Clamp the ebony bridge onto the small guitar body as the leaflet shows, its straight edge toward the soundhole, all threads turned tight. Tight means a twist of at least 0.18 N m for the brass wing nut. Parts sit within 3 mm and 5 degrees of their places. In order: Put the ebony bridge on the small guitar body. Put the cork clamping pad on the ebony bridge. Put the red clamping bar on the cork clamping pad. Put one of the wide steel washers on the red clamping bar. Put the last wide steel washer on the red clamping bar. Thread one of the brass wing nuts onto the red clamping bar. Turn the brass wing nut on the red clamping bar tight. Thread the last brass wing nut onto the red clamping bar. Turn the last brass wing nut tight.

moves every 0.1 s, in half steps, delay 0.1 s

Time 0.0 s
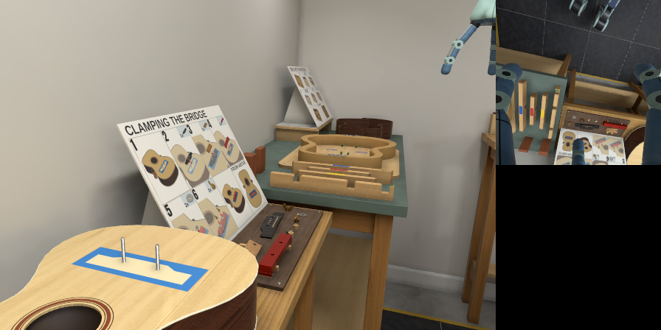C514 R626496459499600501438500421142t500418647i571541647m429541647e699446414

hold
B501501501
B503504502
B507508504
B510513507
B513517510
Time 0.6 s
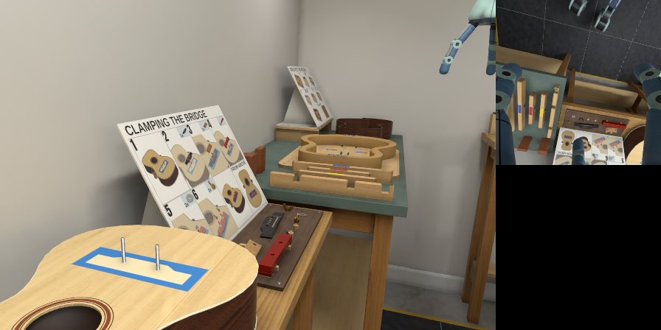C514 R624496458499600501439500421142t500418647i571541647m429541647e697446414

B516520512
B519524513
B521527515
B524530517
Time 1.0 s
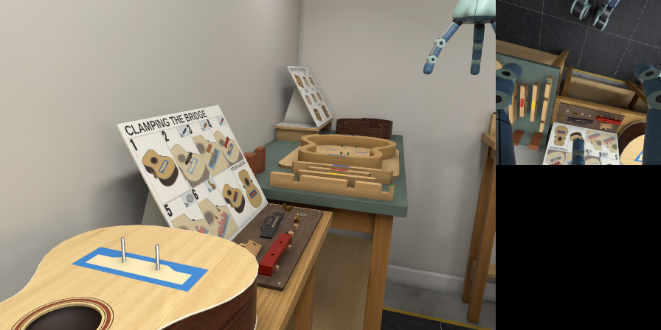C514 R612496453499600500442500419142t500418647i571541647m429541647e686446411

B526532518
B527534519
B528536521
B529538522
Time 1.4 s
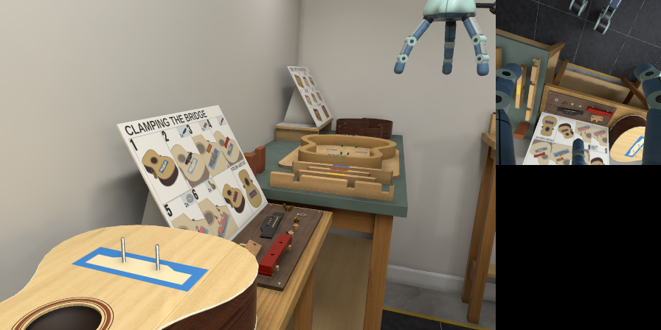C514 R593496444499600500446500416142t500418647i571541647m429541647e669446406

B530538521
B531539522
B531540522
B530539522
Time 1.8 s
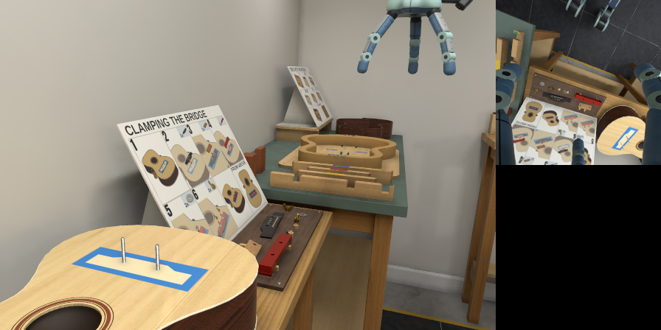C514 R571496432499600500452500412142t500418647i571541647m429541647e650446399

B529537521
B528536520
B527534519
B525532518
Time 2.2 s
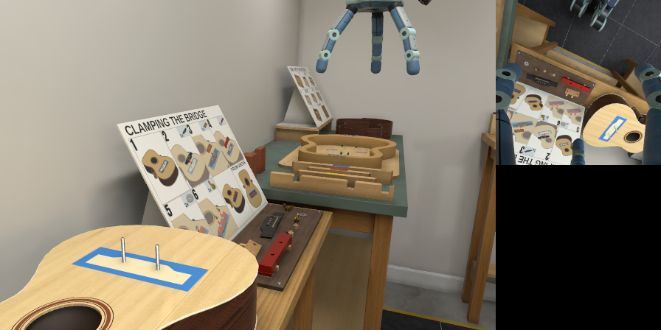C514 R549496418499600500457500410142t500418647i571541647m429541647e630446391

B523529517
B521527516
B518523513
B516520511
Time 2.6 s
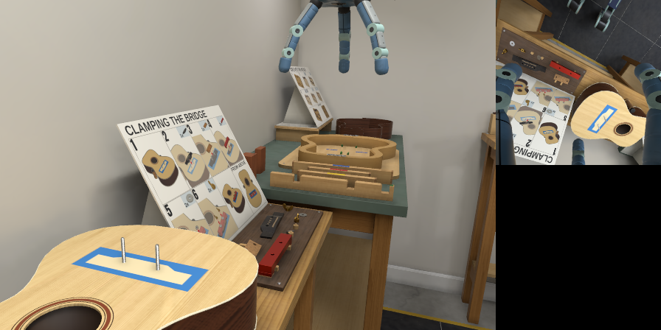C514 R533496406499600500462500407142t500418647i571541647m429541647e616446383

B513516509
B510512507
B506508504
hold
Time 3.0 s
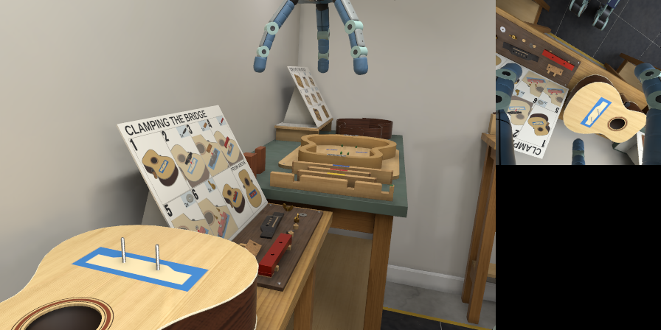C514 R524496399499600500465500406142t500418647i571541647m429541647e607446378

hold
hold
hold
hold
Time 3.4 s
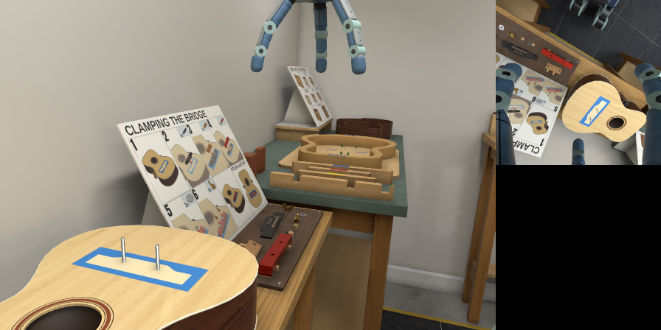C514 R524496399499600500465500406142t500418647i571541647m429541647e607446378

hold
hold
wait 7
R497516520500496500500t500508500i493496500m507496500
R492534540500492500500t500512500i490494500m510494500
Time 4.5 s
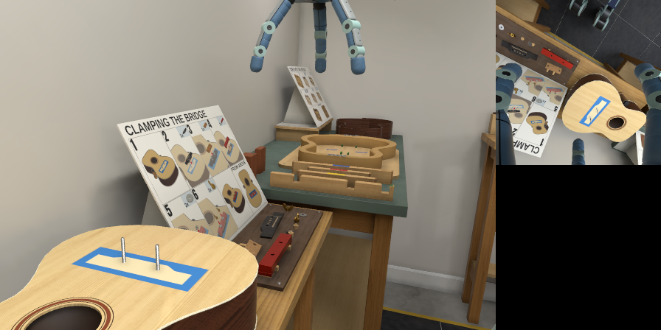C514 R524496399499600500465500406142t500418647i571541647m429541647e607446378

R489550560500488500500t500511500i490495500m510495500
R488556568500486500500t500508499i491495499m509495499
R488562571500486500500t500506500i491495500m509495500
R488562571501484502500t500505500i491494500m509494500
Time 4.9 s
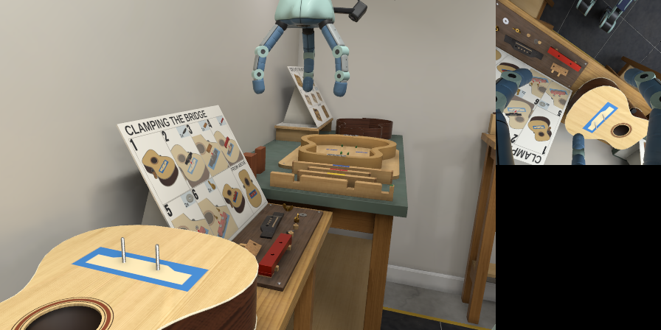C514 R522505410500600500473499404120t500431647i559534647m441534647e602447378

R489562570503484500500t500506500i490494500m510494500
R490562567502486499500t500507500i490494500m510494500
R489562563500486500500t500508500i490494500m510494500
R489560560501486502500t500508500i490494498m510494498
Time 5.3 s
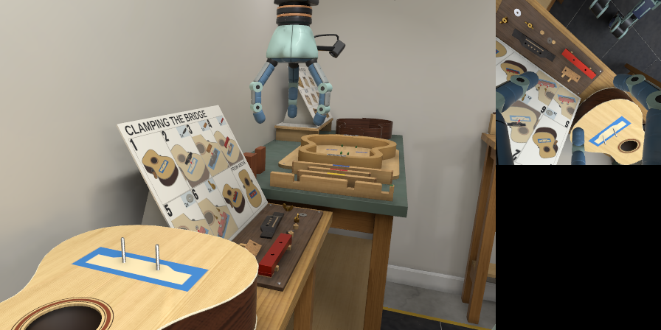C514 R519520427500600499485499401094t500440647i546526647m454526647e591449384

R491558559503486500500t500508500i490494494m510494494
R491556556503488500500t500508500i490494490m510494490
R489558553501488502500t500508500i495497494m505497494
R490554547501488502500t500512494i496498494m504498494
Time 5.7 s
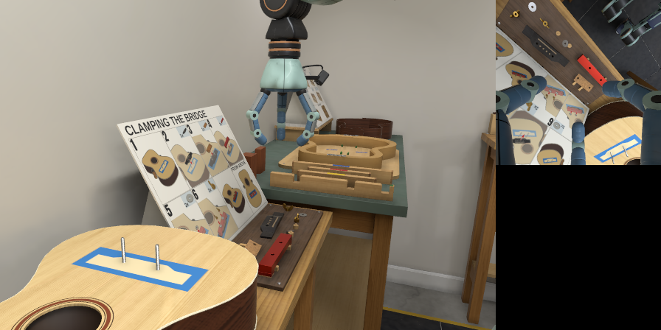C514 R517532438500600500494500400070t500449647i534519641m466519641e585452389

R493554545503488500500t500512491
R493554542502488499500t500509491
R492554540500488500500t500505494
R493552538501488502500
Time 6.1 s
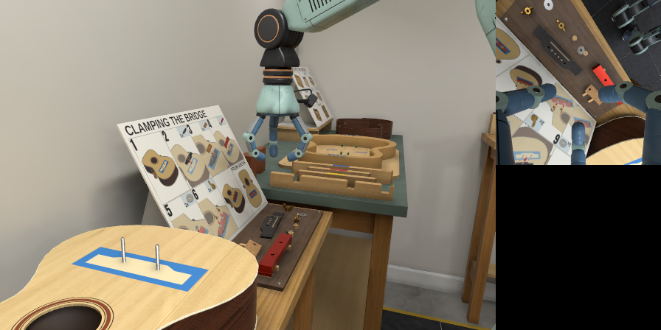C514 R515544448500600500504500400054t500463639i530517635m470517635e579456396

R495552534501490502500t500502502i495497498m505497498
R497550530500490500500t500498503i499500500m500500499
R496550528500490500500t500501499m500500499
R496550525501490502500t500501497i502501501m498501501
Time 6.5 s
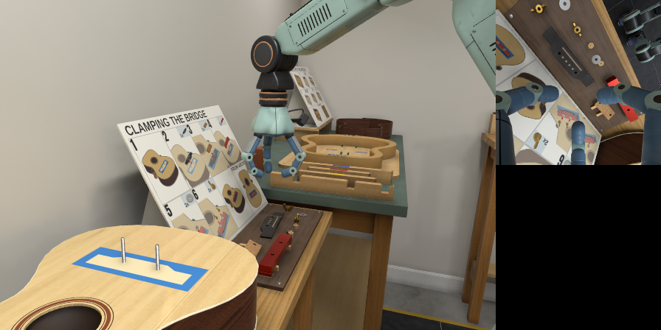C514 R514555456500600500512500401049t500465638i527516634m473516634e573461402

R495548521501492502500t500501497
R497546517502492499500
R498542514502492499500
R497538512501494502500
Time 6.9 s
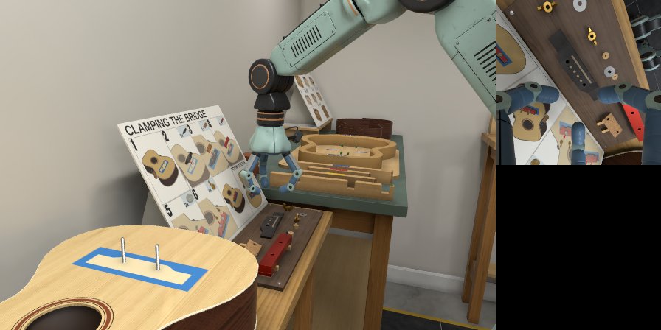C514 R513565460500600500519500402051t500466635i529517635m471517635e569465407

R499532508501494502500
R501524504500496500500
R501518502500496500500
R500518503
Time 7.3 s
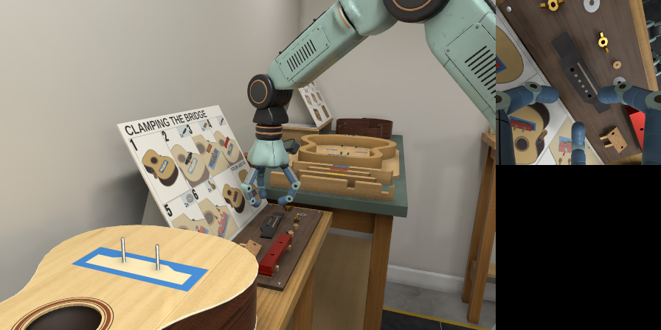C514 R513572462500600500523500403052t500466635i529517635m471517635e567468410

R498516501500498500500
R500514500500498500500
R500508500
hold
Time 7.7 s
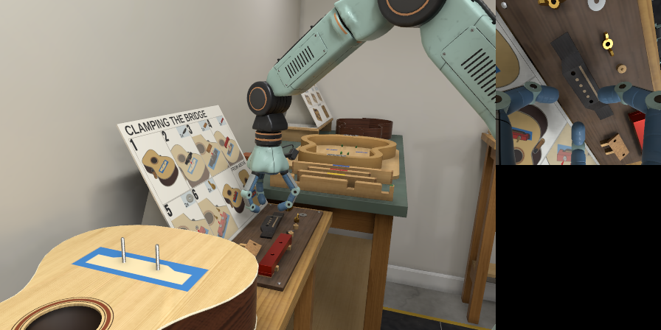C514 R512576463500600500525500403052t500466635i529517635m471517635e565469411

hold
hold
R503514500
R503528500
R503532500
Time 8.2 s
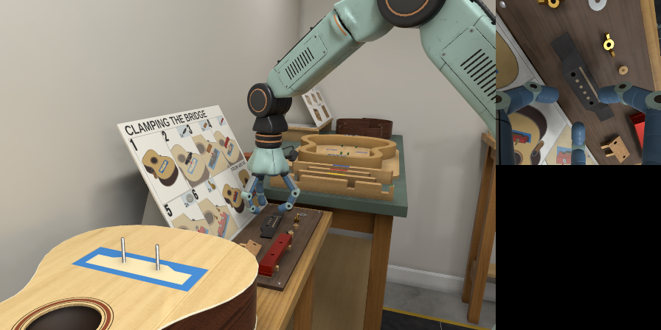C514 R513577463500600500525500403052t500466635i529517635m471517635e565470411

R503526500
R503522500
R500516500
R500510500
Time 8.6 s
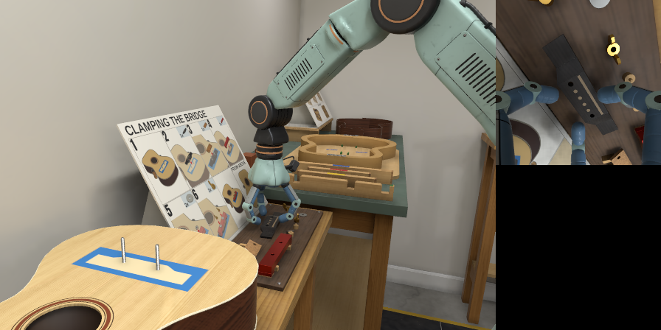C514 R513583463500600500525500403052t500466635i529517635m471517635e564472413

hold
hold
hold
Rt500505498i496498498m504498498
hold
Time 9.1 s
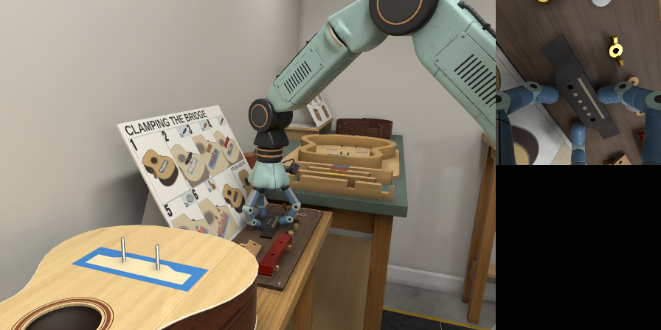C514 R513584463500600500525500403052t500466635i529517635m471517635e563472413

Rt500504498m504498498
Rt500500499i502501500
Rt500497501m505497499
hold
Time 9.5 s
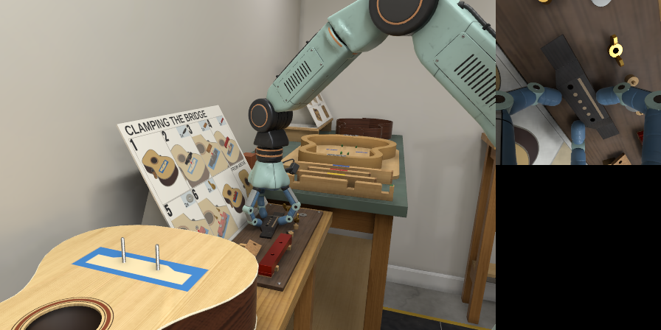C514 R513584463500600500525500403046t500470633i528516634m474515633e563472413

Rm505497499
Rt500502499i497498499m502499499
Rt500503498i496498498m502500498
Rt500503498i495497498m502500499
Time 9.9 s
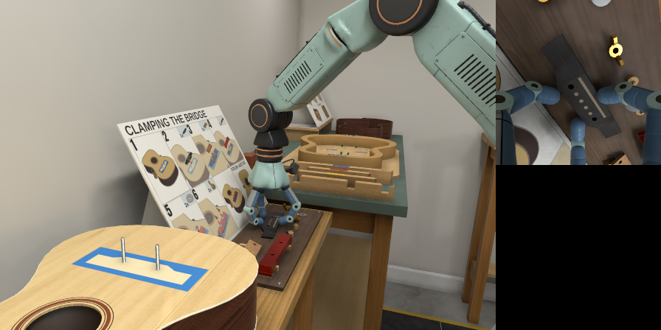C514 R513584463500600500525500403044t500468634i529516634m478512632e563472413

Ri496498498m502500499
hold
hold
hold
R500490500
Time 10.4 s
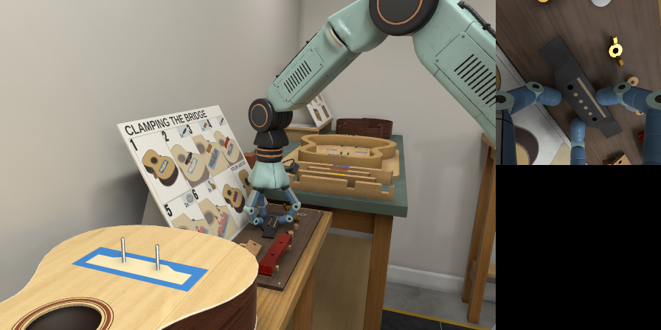C514 R513584463500600500525500403042t500469633i528516633m478512632e563472413

R500478500
R499466498500506500500
R498454497500516500500t500501499
R492434489500528500500
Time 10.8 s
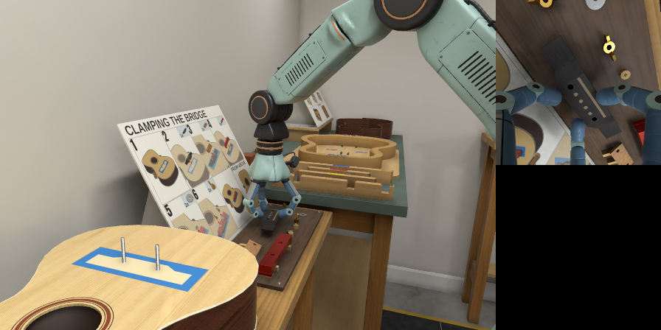C514 R513577463500600500520500402042t500470632i527516633m478512632e565469411

R485416476500542500500
R477414458500550500500
R470422442499554498500
R461436430499554498500
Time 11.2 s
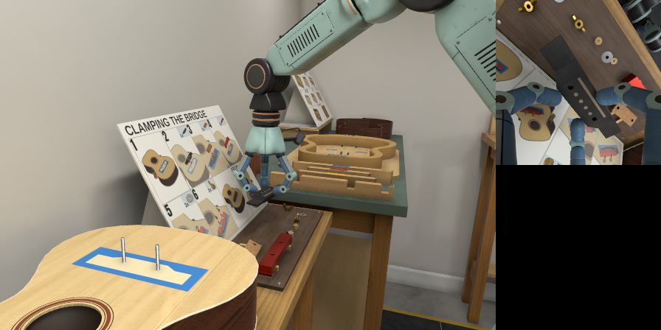C514 R509562456499600500490500401042t500470632i527516633m478512632e569464406

R457452420499552498500
R452466414500550500500
R451476409500548500500
R450484408500546500500
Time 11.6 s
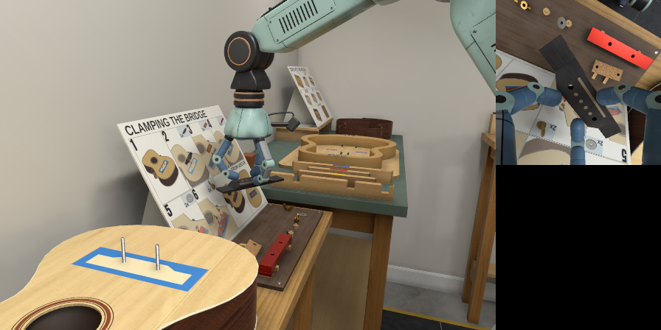C514 R500552438500600501453501412042t500470632i527516633m478512632e570461397

R451490409499544498500
R452496407497542500500
R451500409498540501500
R451502409500540500500
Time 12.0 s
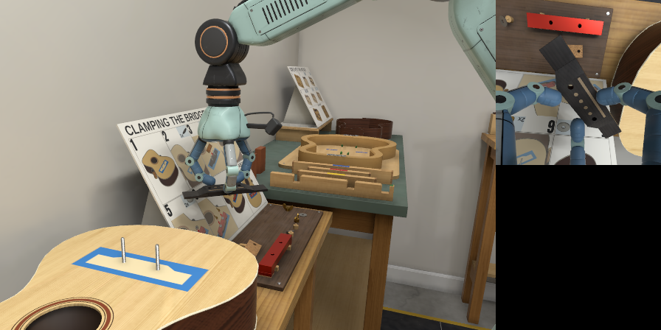C514 R489550418500600500427501432042t500470632i527516633m478512632e567461391

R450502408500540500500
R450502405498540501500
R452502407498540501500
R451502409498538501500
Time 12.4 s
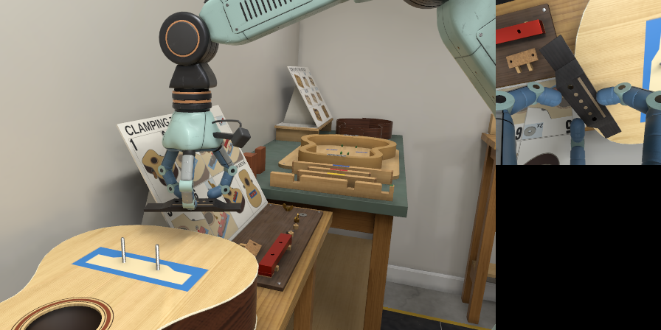C514 R478550398501600500410501457042t500470632i527516633m478512632e561464386

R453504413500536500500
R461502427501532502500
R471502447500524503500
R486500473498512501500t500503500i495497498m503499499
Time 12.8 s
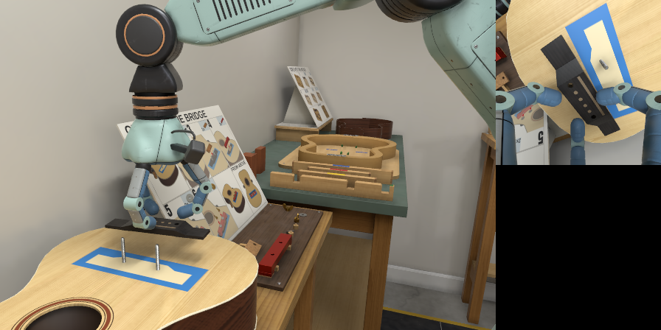C514 R469551381500600501402501481040t500470632i526515632m479512632e553469380

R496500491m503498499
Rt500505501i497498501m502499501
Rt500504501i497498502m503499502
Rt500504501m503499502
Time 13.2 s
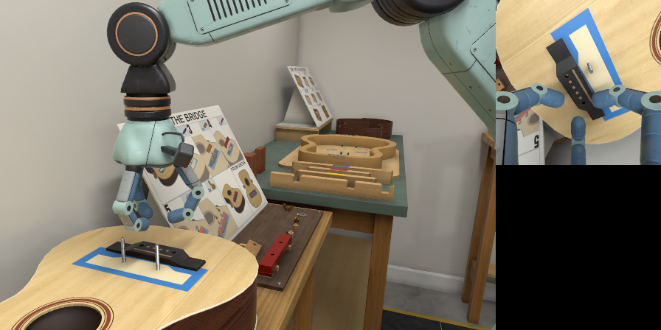C514 R468551379500600500401500484032t500474632i522513632m481511632e552471379

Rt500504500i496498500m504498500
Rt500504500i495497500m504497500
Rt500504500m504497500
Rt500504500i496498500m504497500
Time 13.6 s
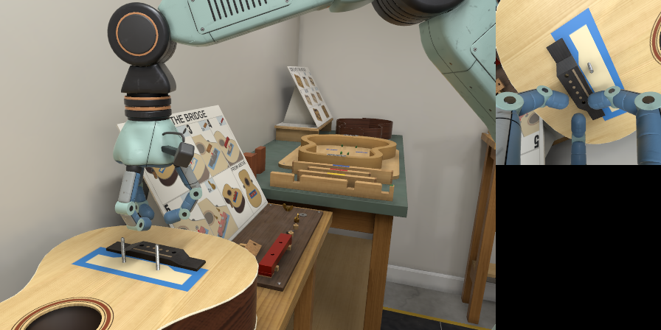C514 R468551379500600500401500484023t500479633i518510633m486508633e552471379

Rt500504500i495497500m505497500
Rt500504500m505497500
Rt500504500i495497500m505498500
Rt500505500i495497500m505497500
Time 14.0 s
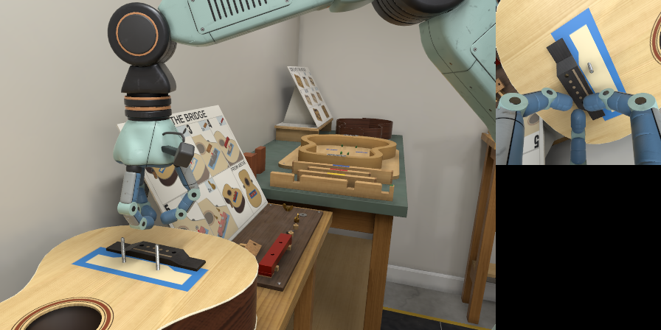C514 R468551379500600500401500484011t500484633i513507633m491505633e552470379

Rt500505500i495497500m505497500
Rt500505500i495497500
Rt500498500i502501500m495503500
R500502500t500485500i514508499m483510499
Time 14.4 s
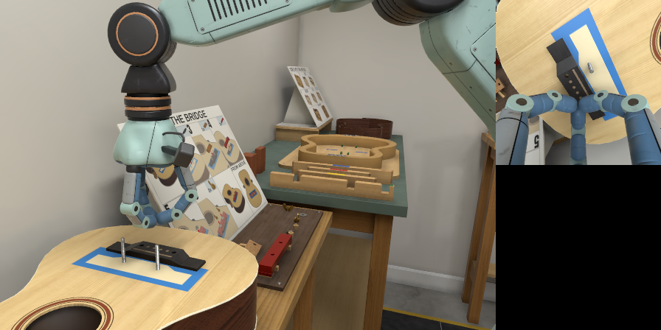C514 R468551379500600500401500484001t500490633i508504634m495503634e552470379

Rt500477501i521513501m477514501
R501504502t500481502m481511502
R502506503500502500500
R502506503
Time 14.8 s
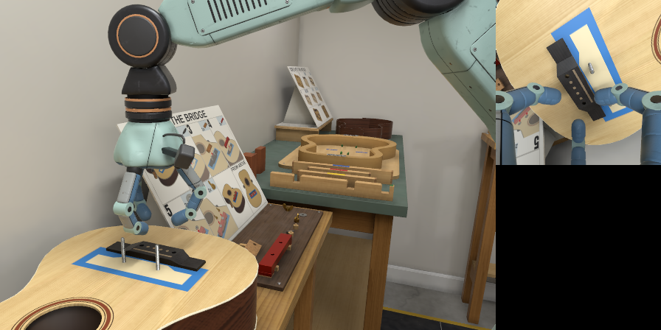C514 R468552379500600500401500484047t500468635i527516634m473515635e552471379

R500506503
R500508503
R502508503500502500500
R502506503
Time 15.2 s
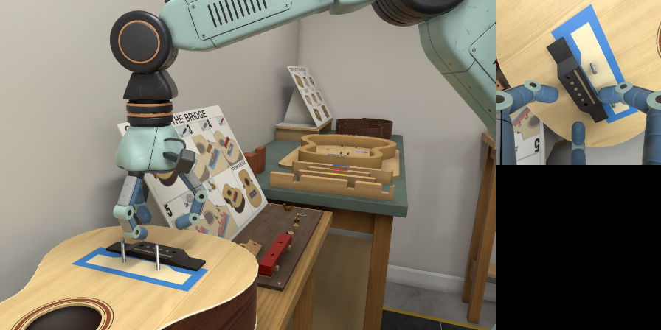C514 R468553380500600500401500485052t500466635i529517635m471517635e552471379

R502506503
R502508503500502500500
R502508503
R501506502
